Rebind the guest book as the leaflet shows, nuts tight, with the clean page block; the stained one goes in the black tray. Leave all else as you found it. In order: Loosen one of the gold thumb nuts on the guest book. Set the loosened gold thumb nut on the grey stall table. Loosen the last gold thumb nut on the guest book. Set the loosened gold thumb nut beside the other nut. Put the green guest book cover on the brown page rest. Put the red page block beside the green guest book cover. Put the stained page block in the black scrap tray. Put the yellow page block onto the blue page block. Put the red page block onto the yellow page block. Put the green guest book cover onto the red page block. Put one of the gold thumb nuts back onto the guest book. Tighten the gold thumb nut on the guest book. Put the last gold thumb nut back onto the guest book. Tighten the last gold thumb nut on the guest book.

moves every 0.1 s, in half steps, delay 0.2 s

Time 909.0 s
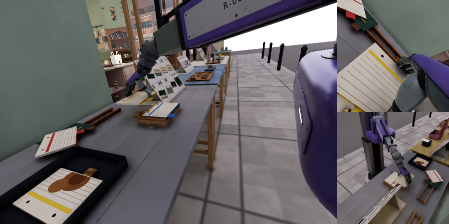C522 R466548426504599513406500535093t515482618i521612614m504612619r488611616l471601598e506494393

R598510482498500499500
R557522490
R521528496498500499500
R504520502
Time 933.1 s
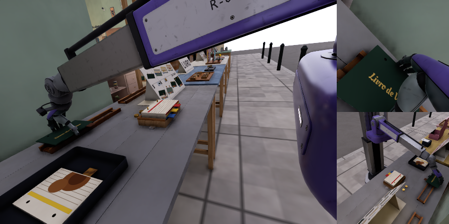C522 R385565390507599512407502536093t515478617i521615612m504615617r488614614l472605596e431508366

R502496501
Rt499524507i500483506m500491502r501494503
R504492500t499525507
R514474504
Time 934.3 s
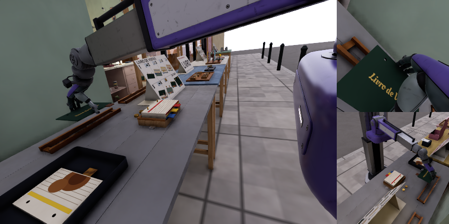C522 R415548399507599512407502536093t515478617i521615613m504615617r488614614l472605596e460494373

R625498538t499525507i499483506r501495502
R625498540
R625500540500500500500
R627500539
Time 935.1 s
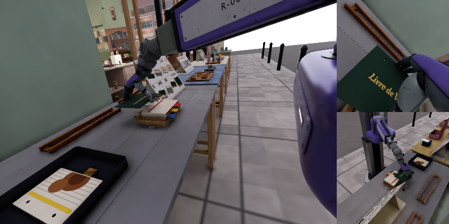C522 R468548415504599510407500536093t515478617i521615613m504615617r488614614l472605596e508493383

R583520525
R546528514t500524507r500494502
R515528505
R502518501
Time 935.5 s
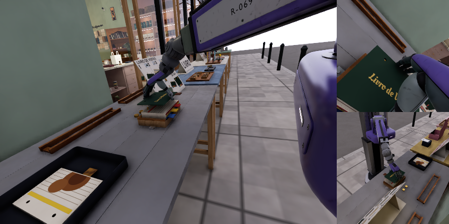C522 R485552420504599510407500536093t515478617i521615613m504615617r488614614l472605596e523496387

Ri500483506r500496502
hold
Rt498524506
Rr501495502
hold
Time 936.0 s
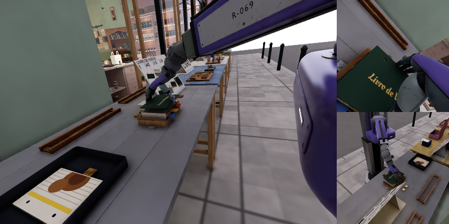C522 R486555420505599510407501536093t515478617i521615613m504615617r488615614l472605596e523498387

R498500499m501490503r501494503
hold
hold
Rt498522506r500492503
hold
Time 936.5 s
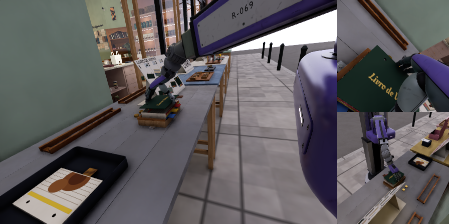C522 R485555420505599510407501536093t515478617i521615613m504615617r488614614l472605596e522499387

hold
R501500498499500502500
R501502498
R502506501501500503500
R502508501
R502508501
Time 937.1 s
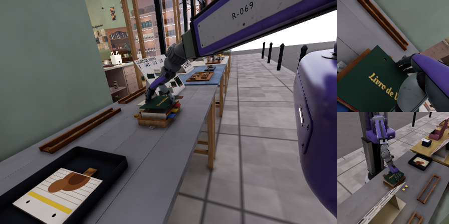C522 R485555420504599509407500536093t515478617i521615613m504615617r488614614l472605596e523500387

R501508498
R501510498
R500510500
R502508501
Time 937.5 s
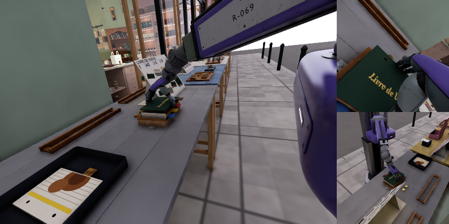C522 R485558420503599510407500536093t515478617i521615613m504615617r488614614l472605596e523501387

R502508501
R501506498
Rt498521506m499490502
hold
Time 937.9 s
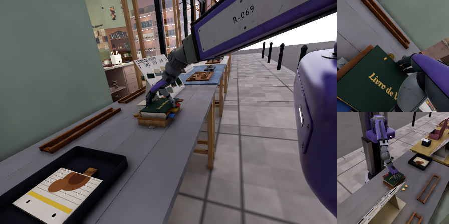C522 R485560420503599510407500536093t515478617i521615613m504615617r488614614l472605596e523503388

hold
R502500501t499510504i500491504m500495502r501496502
Rt500501500i501500500m501500500r501500500
Rt500499500i500501500m500501500r500501500l500501500
R500498500t499499499i500500499m500501499r500501499l500501499
Ri500500499l500502499
Rt499498499i500500499m500501499r500501499
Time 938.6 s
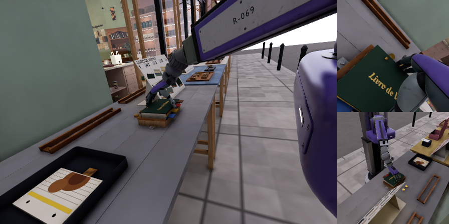C522 R485560420503599510407499536093t516477617i521617612m504617617r488616614l472605596e523503388

Rt499495498i500505497m500505496r500505496l500505496
Rt499493490i500508493m500509492r500509493l500508493
Rt500494492i500506494m500507493l499511490
Rt500495495i500503497m500504497
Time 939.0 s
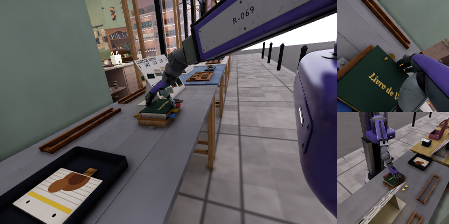C522 R485560420503599510407500536093t515473615i521620609m504620614r488619611l472609593e523503388

Rt507493494l499505495
Rt510497495i500500501
Rt503500498
Rt501500500i500499500
